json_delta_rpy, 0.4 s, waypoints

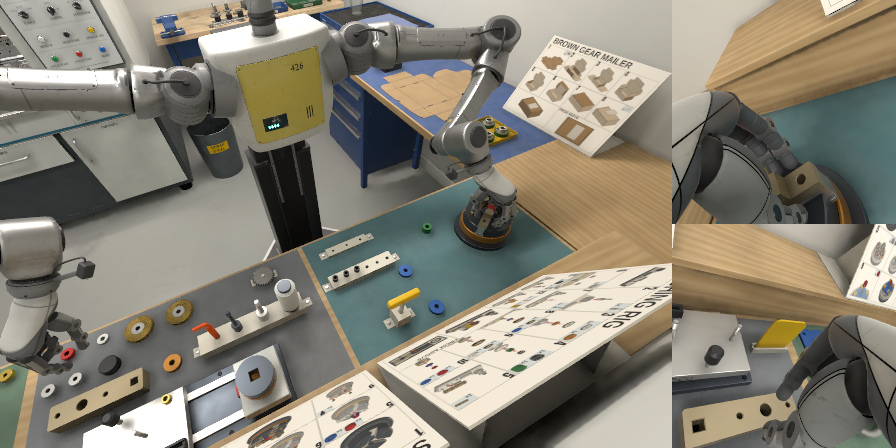R 474 -614 169, 0 1 -100, 71 -70 0, 10, tips 16 33 135, 17 71 136, 7 47 81, -11 43 71. L 582 355 95, 2 3 -100, -89 -45 -3, 33, tips 15 -26 134, 26 -75 135, 7 -76 136, -11 -44 71. Camera 897 -240 732, -60 27 -75, 47 88 -6

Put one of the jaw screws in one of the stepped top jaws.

{"right": {"position": {"x": -0.1, "y": 0.2, "z": 0.1}, "thumb": {"thumb_x": 0.1, "thumb_y": 0.0, "thumb_z": 0.0}, "index": {"index_x": -0.2, "index_y": 0.3, "index_z": 0.0}, "middle": {"middle_x": -0.1, "middle_y": -0.1, "middle_z": 0.0}, "ring": {"ring_x": 0.0, "ring_y": 0.0, "ring_z": 0.1}}, "left": {"position": {"x": -0.2, "y": -0.2, "z": 35.9}, "thumb": {"thumb_x": -0.1, "thumb_y": 0.4, "thumb_z": 0.0}, "index": {"index_x": 0.5, "index_y": -0.3, "index_z": 0.0}, "middle": {"middle_x": 0.0, "middle_y": -0.1, "middle_z": 0.0}, "ring": {"ring_x": 0.0, "ring_y": 0.0, "ring_z": 1.0}}}
